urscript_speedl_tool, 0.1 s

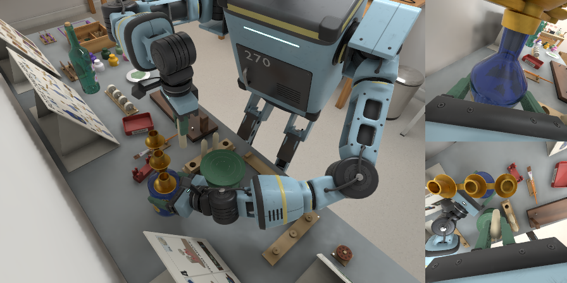R -69 503 503, 1 100 0, -50 1 86, 19. L -128 685 439, -82 35 46, 49 -1 87, 89. Base. Camera 776, 2 74 67, 100 -2 0

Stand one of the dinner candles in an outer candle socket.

speedl(in_tool([0.086, -0.067, -0.144, -0.05, -0.03, -1.17]), a=5) # right
rq_move(254) # right
speedl(in_tool([0.000, 0.000, 0.000, 0.00, 0.00, 0.00]), a=5) # left
rq_move(73) # left
set_base([0.000, 0.000, 0.00])
